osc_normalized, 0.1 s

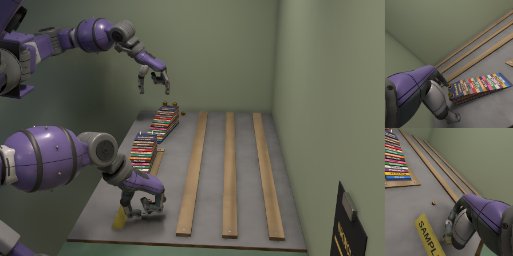R 529 -194 6, -2 3 -100, 86 50 0, 4, tips 18 32 107, 18 59 108, 7 44 71, -10 41 63. L 458 424 123, 0 0 -100, -100 -1 0, 48, tips 15 -3 124, 15 -90 126, 6 -44 74, -10 -40 66. Base. Camera 706 -1086 558, -7 93 -35, 100 8 0

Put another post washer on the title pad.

[-0.001, 0.000, 0.037, 0.000, 0.000, 0.000, 1.00, 0.000, 0.000, 0.000, 0.000, 0.000, 0.000, 0.000, 0.000, 0.000, 0.000, 0.000, 0.000, 0.000, 0.000, 0.000, 0.000, 0.000, 0.000, -0.01, 0.000, 0.000, 0.000, 0.000, 0.000, 0.000, 0.000, 0.000, 0.000, 0.000, 0.000, 0.000, 0.000, 0.000, 0.000]
